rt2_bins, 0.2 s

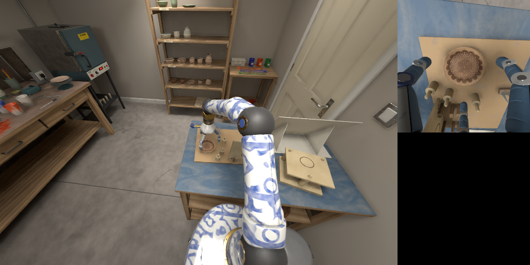R 580 177 89, 0 0 -100, 91 -42 0, 133, tips 0 -74 146, 64 37 146, -64 37 146. Base. Camera 20 161 720, 70 9 -71, 12 -99 0

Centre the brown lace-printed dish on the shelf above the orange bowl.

0 130 129 113 128 128 128 16 128 128 128 128 128 128 128 128 128 128 128 128
